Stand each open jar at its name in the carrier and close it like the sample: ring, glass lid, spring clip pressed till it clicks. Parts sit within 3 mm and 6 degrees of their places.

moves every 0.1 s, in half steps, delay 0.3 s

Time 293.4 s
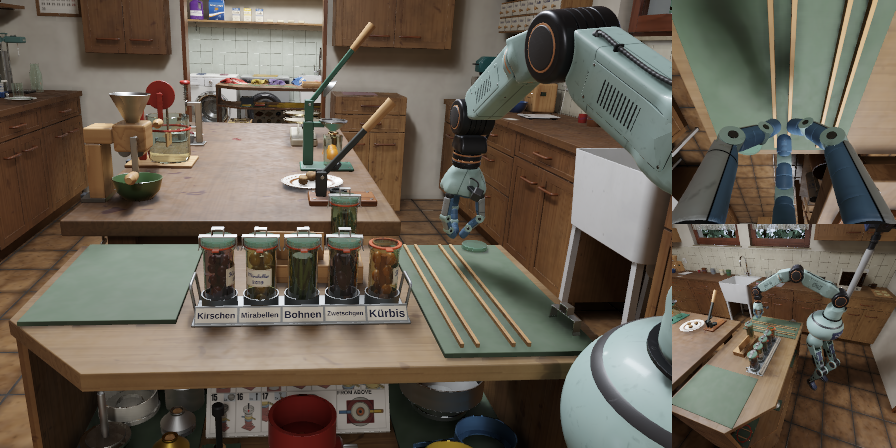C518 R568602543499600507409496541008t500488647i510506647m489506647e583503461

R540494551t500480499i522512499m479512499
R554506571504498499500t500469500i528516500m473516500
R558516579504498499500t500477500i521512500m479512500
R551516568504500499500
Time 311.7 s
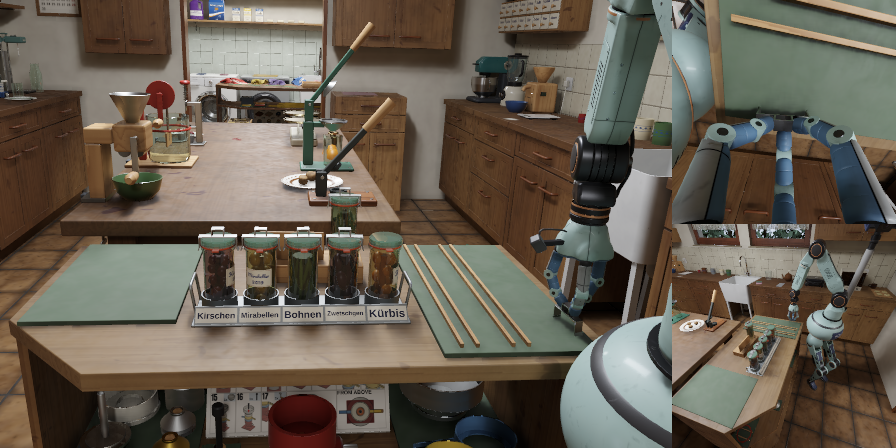C518 R605608469500600500526500597011t500479646i515510646m497502645e599466433

R500486500i495494497
R493470502500496500500
R463456511500482500500
R427450522500466500500
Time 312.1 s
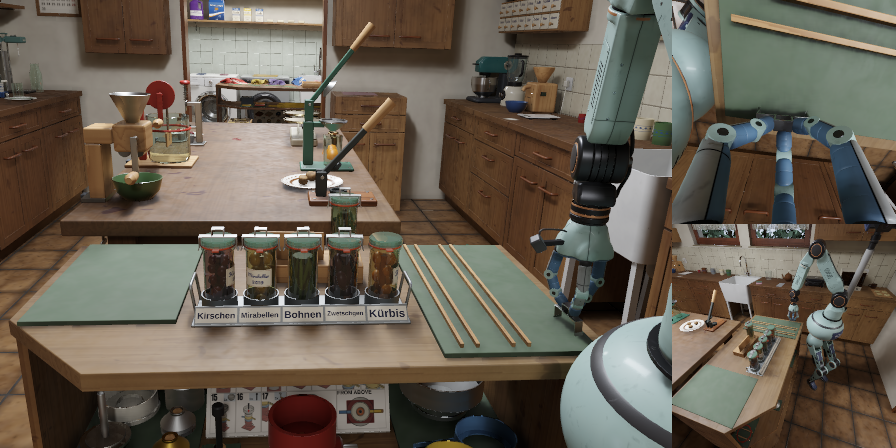C518 R605608469500600500526500597012t500479646i514510646m497502645e599466433

R404448529500454500500
R394444534500448500500t500507498i493493496m504498498
R394444534500448500500t500508497i492493495m505497497
R394446534500448500500
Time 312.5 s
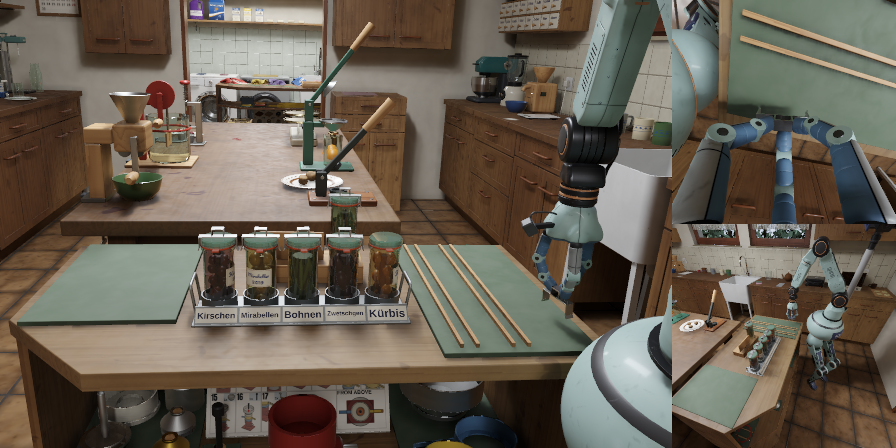C518 R597600471500600500513500599012t500479646i515510646m497502645e594463426

R391446535499446502500i492492495
R394448534499446502500
R394448534499448502500m505498497
R394450534500448500500
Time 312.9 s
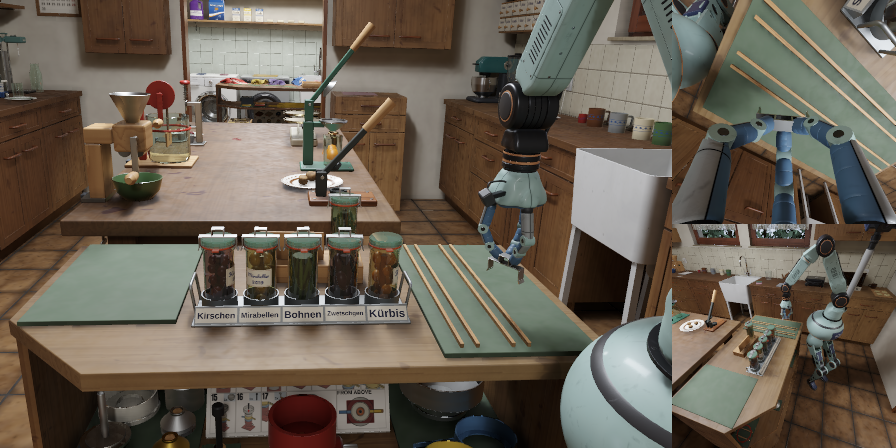C518 R574588478501600500474500597011t500480646i514510646m497502645e584461420

R391452535500446500500
R389456534499446502500
R392468533499446502500
R401484532500450500500
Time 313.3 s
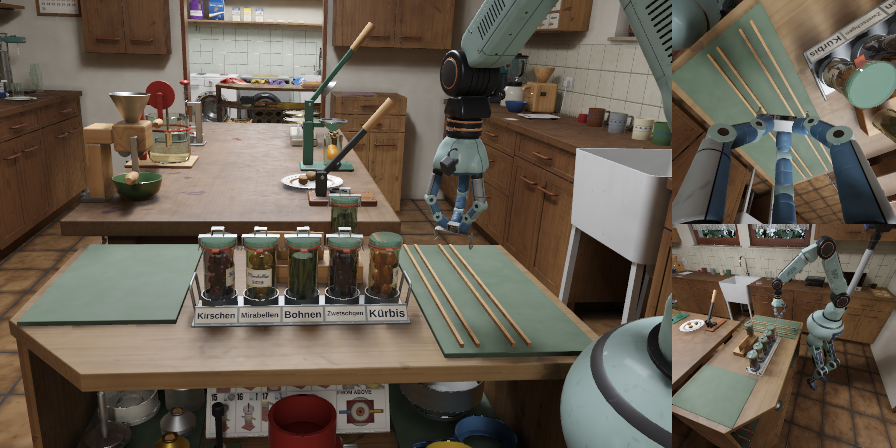C518 R551577486501600500439500579011t500480646i514510646m497502645e576464419

R431506523500466500500
R464520513501482503500
R488516504501494503500
R497506501t500506498i496493497m501500500
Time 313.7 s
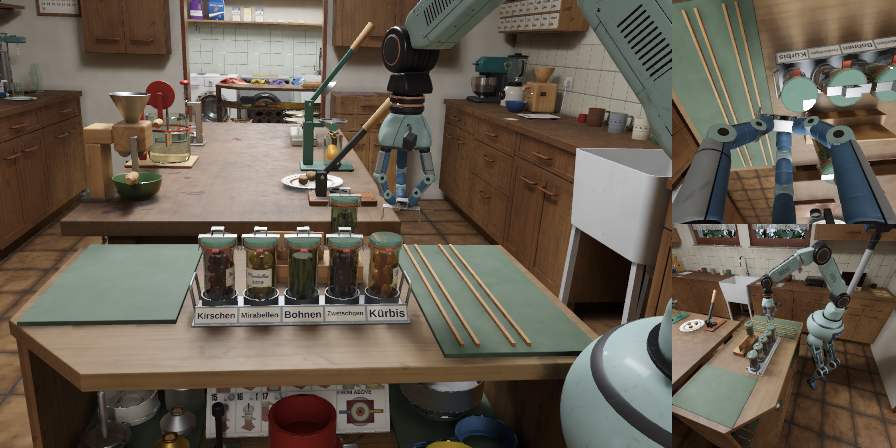C518 R528570493501600500413501549011t500480646i514510646m497502645e566471424

hold
hold
Ri495493497m502499499
hold
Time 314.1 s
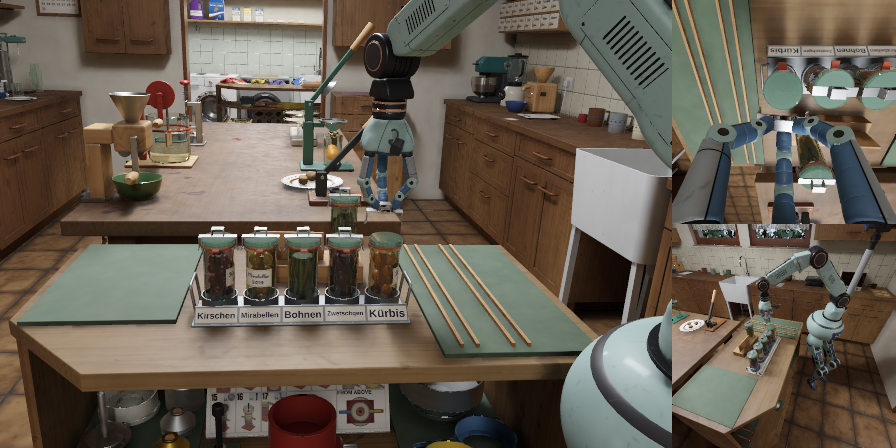C518 R523572495501600500409501542011t500479646i514510646m497502645e563474426

hold
R503504486495494503500
R506510475490490503500
R506518475490490505500
R505524479490490503500
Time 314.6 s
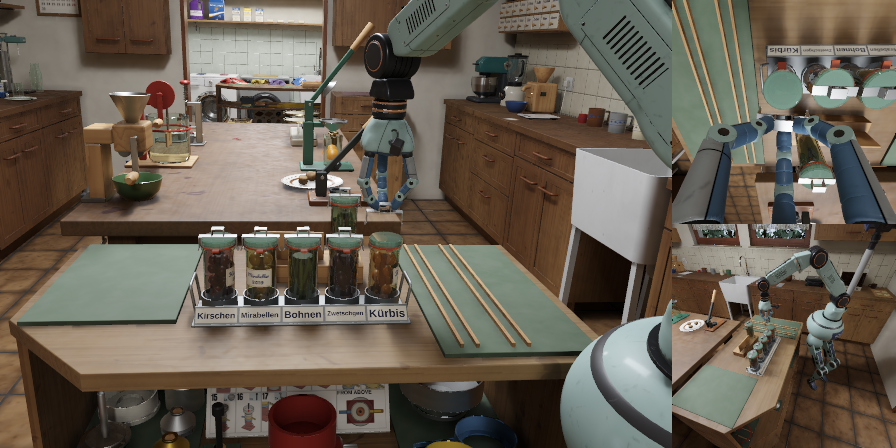C518 R523572495501600500409500542012t500479647i515509646m496502645e563474426

R502526488
R499526496
R500524500
R500522500
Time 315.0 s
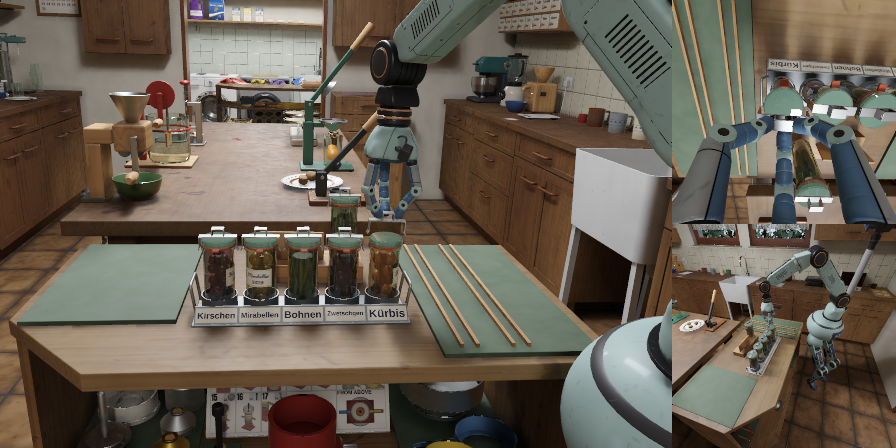C518 R524576490498600494406500535012t500479647i515509646m496502645e564474426

hold
R500504500
hold
hold
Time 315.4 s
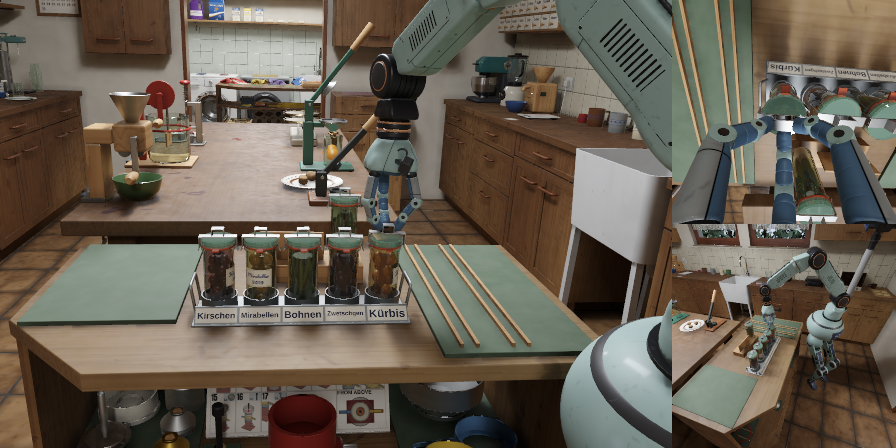C518 R524581489498600493406501534012t500479647i515509646m496502645e563476428

R500506500
R500512500
R500518500
R502522501t500507497i493492496m503498498
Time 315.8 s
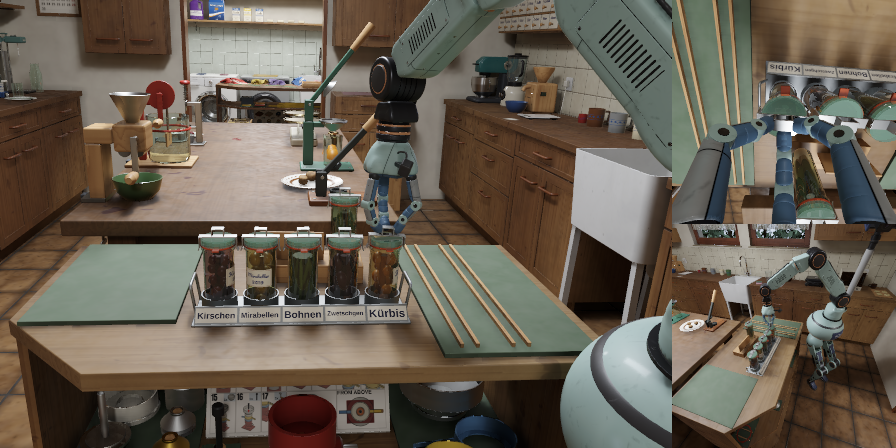C518 R524582489498600493406501535012t500480647i515509646m496502645e563476428

R502528501i492490495m504497497
R501534503i491492496m506496496
Ri491492496m506496496
Rt500505499
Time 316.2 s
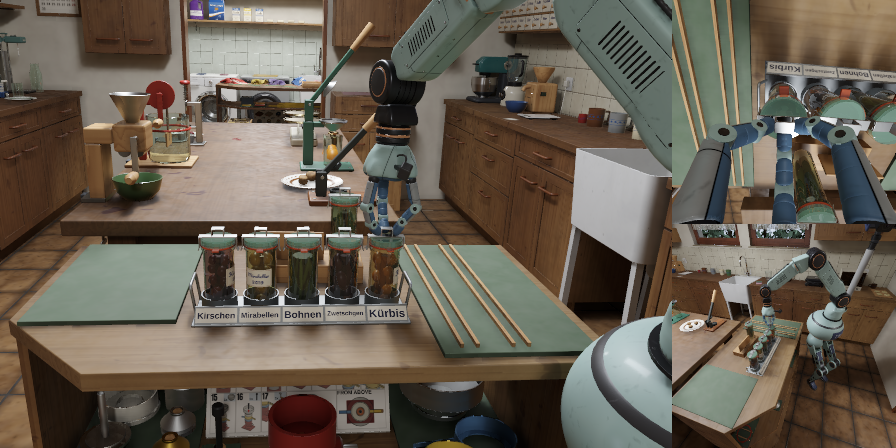C518 R524583489498600493406501535011t500482645i515511646m497502645e562476428

R499532502
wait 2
R501522503
R501514504
R501504504
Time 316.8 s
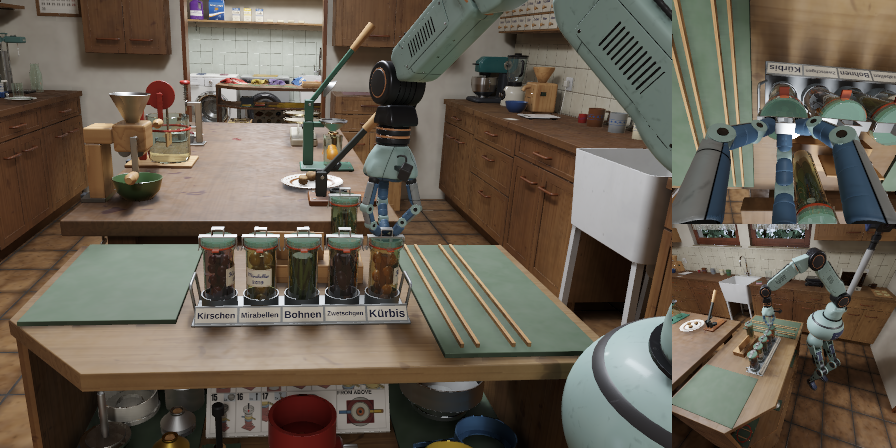C518 R524583489498600493406501534011t500482644i515512645m497502645e562477429

R501496503501500503500t500504499i493494497m504497497
R499496502t500502499i498498499m502499499
Rt500500499i501501500m499501500
Rt500498499i503502500m497502500
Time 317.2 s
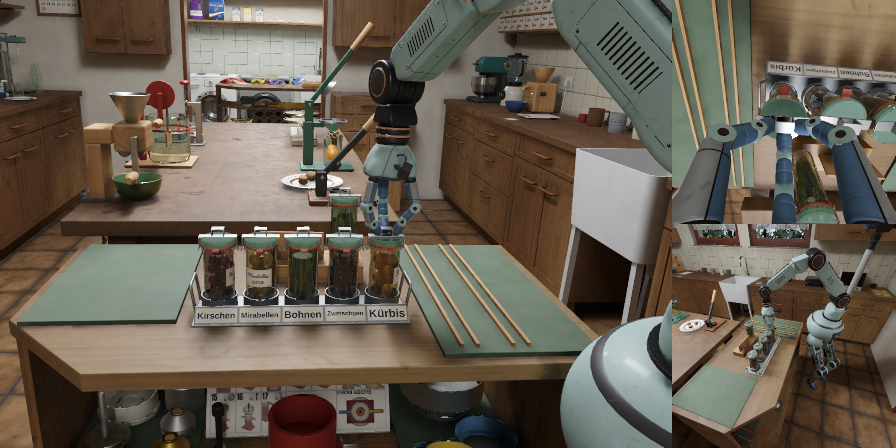C518 R524583489498600493406501535011t500481645i515511646m497502645e562477429

Rt500496500i504503500m496503500
Rt500493501i506502500m484509501
Rt500496501i506501500m485509501
Rt500499501i502499500m488507501
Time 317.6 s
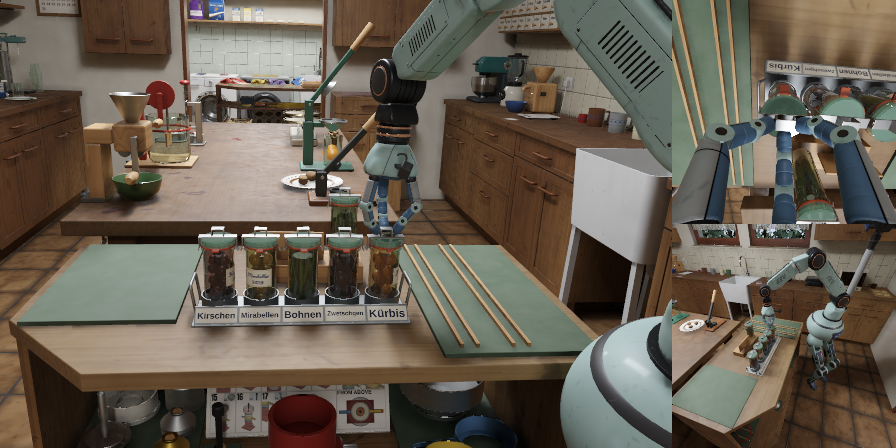C518 R524583489497600493406500534016t500479645i517513646m495503645e563476428

Ri500498500
hold
hold
R500486500
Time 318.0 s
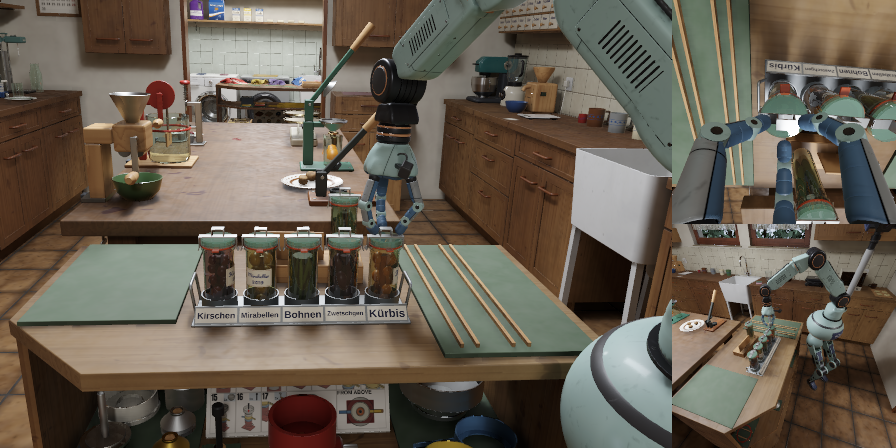C518 R524582489497600493406500535033t500475646i522514646m480512646e563476428

R501470498t500493500i505503500m494503500
R503446486t500487500i511506500m488507500
R504430470503500499500i510506500
R505430442505500497500
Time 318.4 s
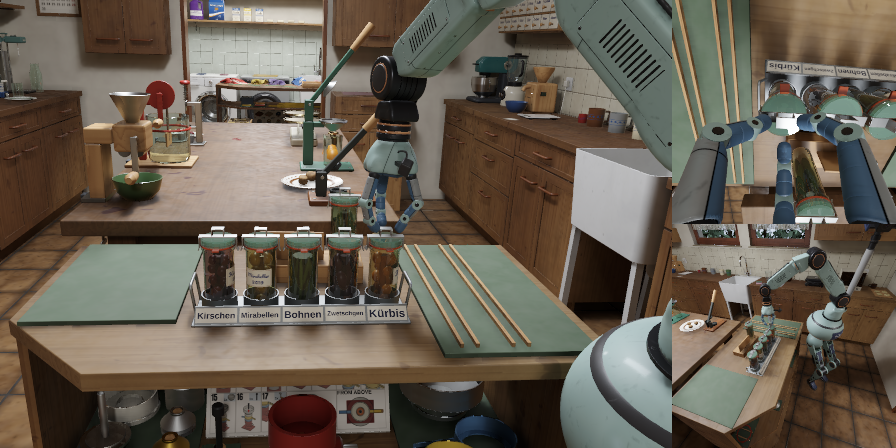C518 R524581489497600493406500534033t500475646i522513646m479512646e563476428

R507438418506500496500
R507448411506500496500m499500500
R507456422505500497500
R505468442
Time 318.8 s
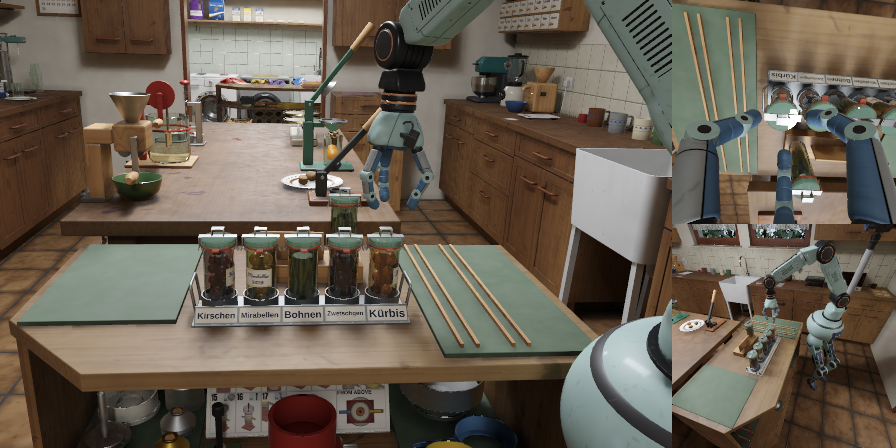C518 R525567480498600496406500535058t500463646i532519646m468519646e567468419

R503482465501500498500
R501492484
hold
hold
